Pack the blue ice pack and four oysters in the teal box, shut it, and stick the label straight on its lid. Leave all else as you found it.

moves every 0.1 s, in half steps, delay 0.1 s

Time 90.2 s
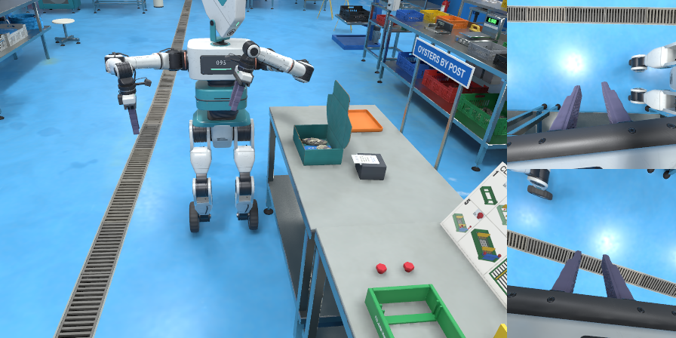C532 R379692631505600501525500403040e344639700 L481674658470595492475500597040e562642697

B559500500
B553500500
B544500500
B533500500
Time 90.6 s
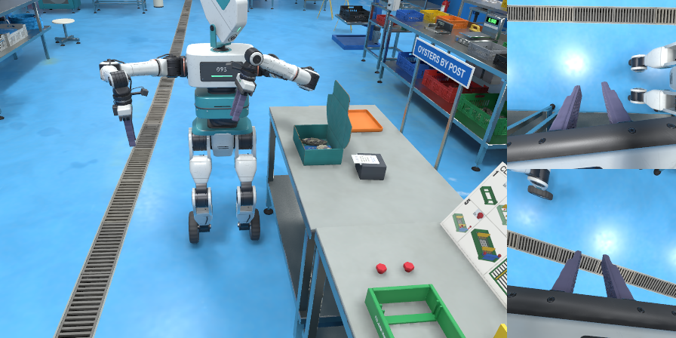C532 R382692605505600502525500403040e347639674 L484674633470595492475500597040e564642672

B521500500
B509500500
B501500503
B499500509
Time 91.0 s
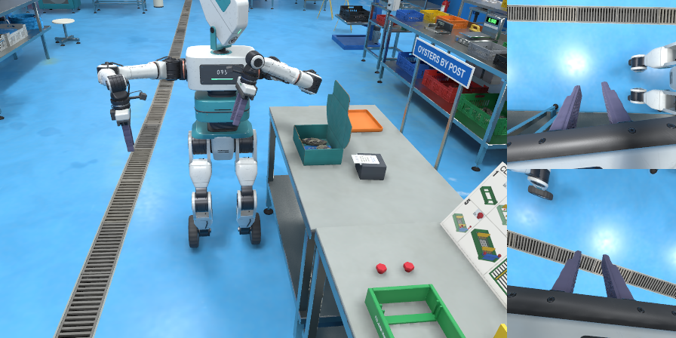C532 R383692597505600502525500403040e348639663 L485674625470595493475500597040e565642661

B500500517
B501500525
R503500497 B501500532
L503500500 B501500538
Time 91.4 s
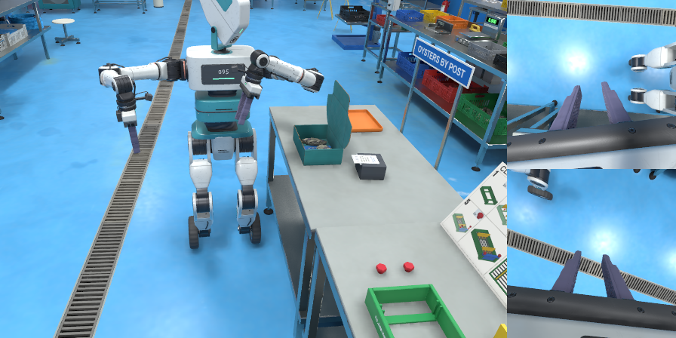C532 R393692592505600502532500405040e354639655 L493674627471595490468500595040e570642669

B501500544
B501500550
B501500556
B500500561
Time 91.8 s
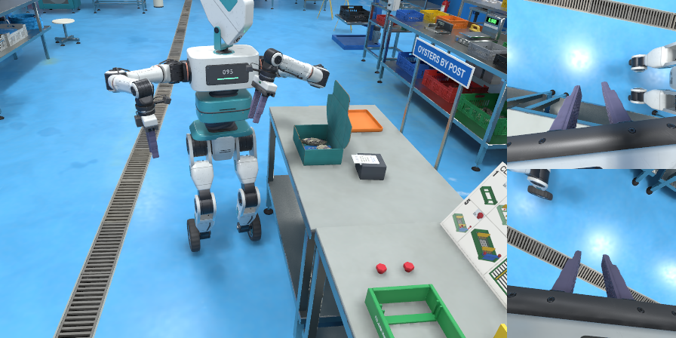C532 R416692583505600503546500411040e367639639 L509674632473595486454500589040e579642686

R502500499 B500500566
L501500502 B501500570
B501500574
B501500577
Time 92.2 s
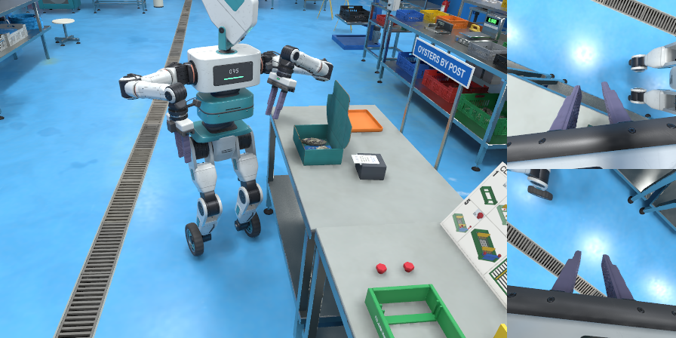C532 R449692575504600504564500423040e390639620 L530674644476595480436500577040e587642711

R501500502 B501500579
B501500581
B501500582
B501500583
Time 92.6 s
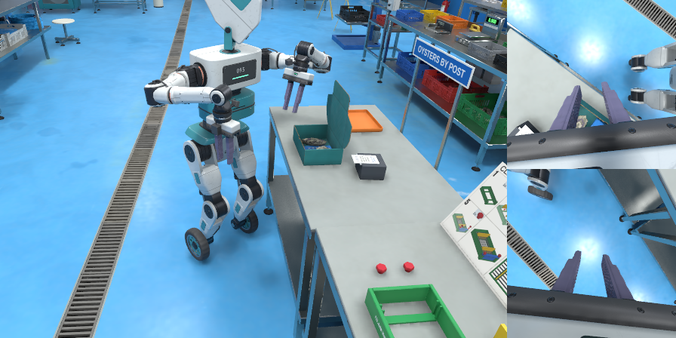C532 R489692576503600505581500441040e420639605 L550674662482595475419500559040e589643742

B501500583
B501500582
B501500580
B501500578
